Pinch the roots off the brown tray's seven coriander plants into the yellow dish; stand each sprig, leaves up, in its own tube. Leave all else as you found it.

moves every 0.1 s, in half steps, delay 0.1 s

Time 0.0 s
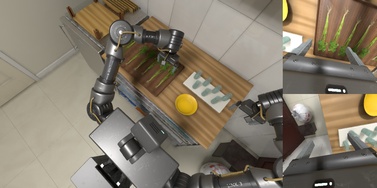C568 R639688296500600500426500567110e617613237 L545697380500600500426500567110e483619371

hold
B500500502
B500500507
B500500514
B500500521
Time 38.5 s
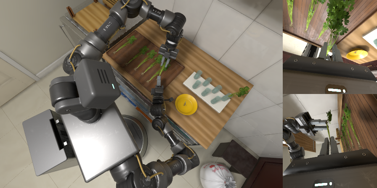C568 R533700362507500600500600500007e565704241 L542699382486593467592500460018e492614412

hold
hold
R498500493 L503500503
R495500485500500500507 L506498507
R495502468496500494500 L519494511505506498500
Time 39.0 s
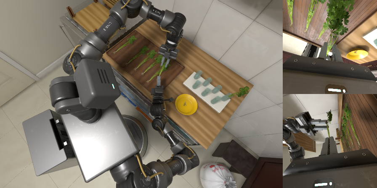C568 R533700362507500600501600500003e565704241 L542700382486593467592500460018e492614412

R503504458492502488500 L533490508513512494500
R522508457484506475500e523482468 L553482494521522489500
R542510462477506464500e535468475 L567476476528530483500
R556510465470506455500e544454478 L580470463534536478500
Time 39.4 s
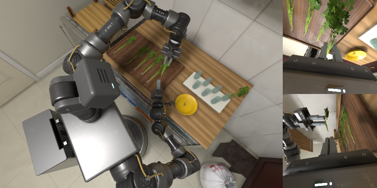C568 R534701355508505600509599494003e567703235 L548698384487596475588500453017e498611407

R562514465466504453500e547448477 L584470459535538475500
R565514464464502453500e551438478 L588466458534538472500
R563516464462500452500e554430482 L587466460531540469500
R562514465462498454500 L587468460528540466500
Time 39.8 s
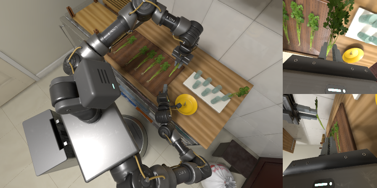C568 R546704348516522596539588473003e576693230 L565692376499600499573500432018e508603392

R562514465461496456500 L587470460527540463500
R564516466458492457500 L586474459525540462500
R565516464458490459500 L587476460523540462500
R565514462457488461500e549366512 L589484461519540460500
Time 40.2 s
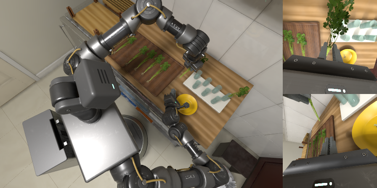C568 R558707341523540589564562455003e587676228 L582686368525596515552500415018e512598382

R565516462456486464500 L589490463515540459500
R562514465458484469500 L588498464512540457500
R557516468461484473500 L590500465510540457500e507530511
R547512471466484477500 L587502466506540455500e506538517
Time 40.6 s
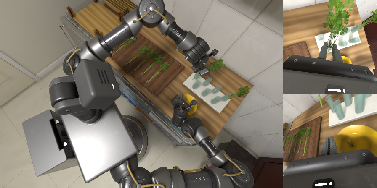C568 R571710334528557577581530449003e594653230 L600683360553583515527500404018e514600379

R541512475470486483500 L585502466503538456500
R536508479475488486500 L577502471500536460500
R530506483479490488500 L572502473499532463500e507568528
R521504489484492492500 L560502477497528469500e505572527
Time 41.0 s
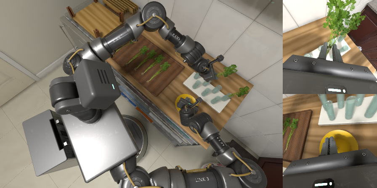C568 R580712329529568568588508454003e596641232 L617684353577564501501500400018e516609381

R514504492489494494500 L553502479495524473500e506568519
L542500486496520477500
R501500496498498499500 L535500487496516482500
L524502492497512486500
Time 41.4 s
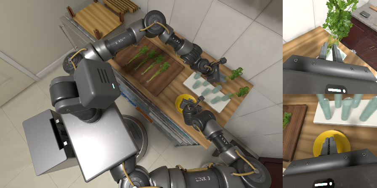C568 R583712327530572563590500457003e596637233 L628684349586549486484500401018e518621385

R500500500 L517502494497510490500
hold
hold
hold
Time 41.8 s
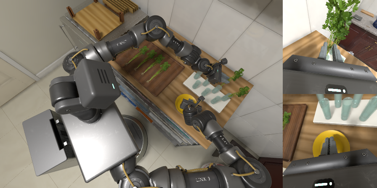C568 R584713327529572563591500458003e596637233 L632684348588542479477500403018e518626384

hold
L500500500
R500506500 L500510500
R500520500 L500528500
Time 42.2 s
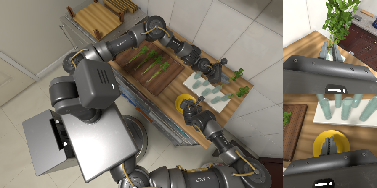C568 R583713327529572563591500458003e596637233 L632684348588542479477500403018e518626385

R498532499 L500548500
R500540500 L500560500e503560503
R500540500 L500562500
R500536500 L499558502
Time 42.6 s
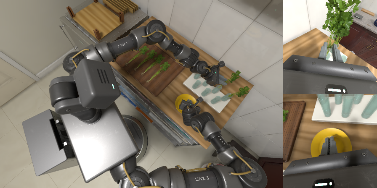C568 R583718327529572563591500458003e596642232 L632692347588542479477500403018e519633384

R498528499 L500544500
R500522500 L499534497
R500514500501500498519 L499522497500500500520
R500506500
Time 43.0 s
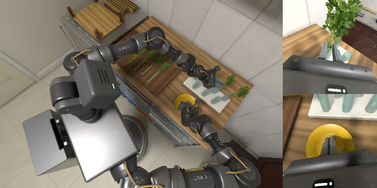C568 R583724327529572563591500458003e595648232 L632701348588542479477500403018e519641383

R498502499500500500500
hold
hold
hold
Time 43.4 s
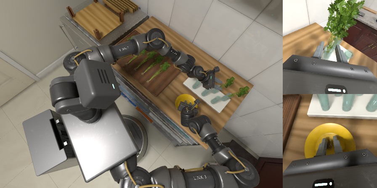C568 R583725327529572563591500458022e595649232 L632703347588542479477500403038e519642383

hold
hold
hold
R495484490 L481492506
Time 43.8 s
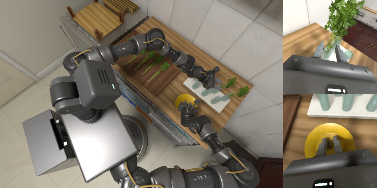C568 R583725327529572563591500458022e595649232 L632703347588542479477500403038e519642383

R491466479 L460484511
R484446468e507450481 L435476519500498500500
R475434463504502501500 L420474521501496503500
R459426468512508507500 L402480530503490514500
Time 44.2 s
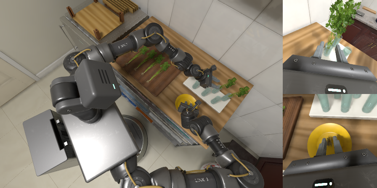C568 R582719323529572563591500458022e596644229 L625700349588542479477500403038e516638390

R446426478522514515500 L391492534504482529500e458422549
R440448506533518521500 L397504536506474541500e475420521
R441472527539520527500 L404516539505470549500e493426495
R442490540541520532500 L410524541503466550500e502440484
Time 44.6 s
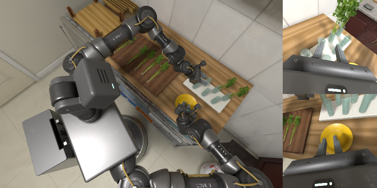C568 R572706319529565570586514451022e596639225 L605698356582556490488499401038e508625399

R445492544543518533500 L412526542500464551500e506448477
R445492546544516536500 L410524541498464552500
R448492543542514537500 L410522541495466554500
R450490543541512539500 L408522541491464552500
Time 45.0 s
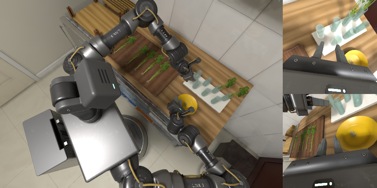C568 R561704328525550583573547450022e591665219 L587703363559580506511499401038e508614397

R452492544541508539500e429630497 L408522541489464552500
R452492544540506541500e430610506 L407524542485464552500
R450492541540506542500e435592514 L408524541481466551500
R450492541538504542500 L411524539480466548500
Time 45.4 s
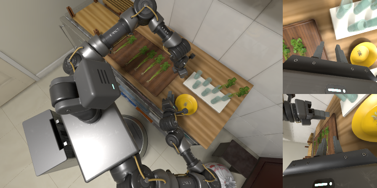C568 R551702336519533592553576462022e578690218 L569707371527596509534500406038e507612397

R449494539534500540500 L411522537479466545500
R455494535530498539500 L417520533478468541500
R460494532527496538500 L425518530478472537500
R466494528522496532500 L437516526478476530500
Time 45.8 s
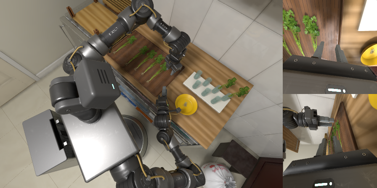C568 R541701343513515598527594481022e568702222 L552712378496600497554500416038e503615402

R470494523520496527500 L444514524479478527500
R474496518515496523500 L454512521483482522500
R479496516512496519500 L460510517487486517500e489510513
R485498512510496514500 L472506511489490511500
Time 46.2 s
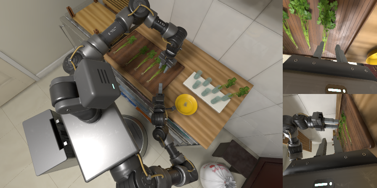C568 R535700348509504600508600495022e563708226 L540715383480596482567500425038e500620407

R489500507507496509500 L480504508492492510500
R492500504504498506500 L488502504
hold
L500500500498500499500
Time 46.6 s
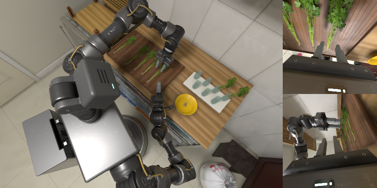C568 R532700350506500600500600500022e561709227 L536716385474593475571500429038e498621409

hold
hold
hold
hold
